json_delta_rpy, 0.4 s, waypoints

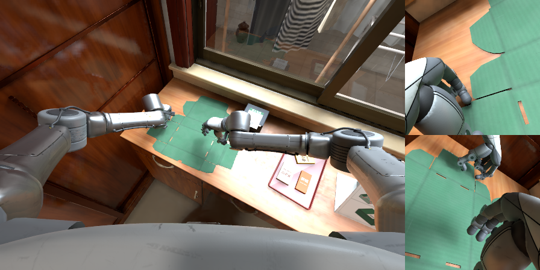R 581 -28 62, 0 0 -100, 63 77 0, 59, tips 12 13 134, 25 88 135, 6 88 136, -11 89 131. L 692 213 11, -20 3 -98, -97 10 20, 26, tips 15 -21 122, 17 -80 123, 7 -47 81, -11 -44 72. Base. Head 2 58. Camera 126 3 815, 52 2 -85, 4 -100 0

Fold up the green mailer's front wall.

{"right": {"position": {"x": -0.7, "y": -0.8, "z": -0.1}, "thumb": {"thumb_x": 0.4, "thumb_y": 0.0, "thumb_z": 0.1}, "index": {"index_x": 0.0, "index_y": -0.2, "index_z": 0.0}, "middle": {"middle_x": 0.0, "middle_y": -0.9, "middle_z": -0.6}, "ring": {"ring_x": 0.0, "ring_y": -0.2, "ring_z": 0.0}}, "left": {"position": {"x": -35.2, "y": 3.8, "z": 0.0}, "rotation": {"roll": -0.5, "pitch": -1.0, "yaw": -2.2}, "thumb": {"thumb_x": 0.1, "thumb_y": 0.1, "thumb_z": 0.0}, "index": {"index_x": -0.1, "index_y": 1.0, "index_z": -0.4}, "middle": {"middle_x": -0.2, "middle_y": -0.4, "middle_z": -0.2}, "ring": {"ring_x": 0.0, "ring_y": 0.8, "ring_z": -0.5}}, "base": {"forward": 0.2, "left": -0.2, "turn_left": 0.0}}
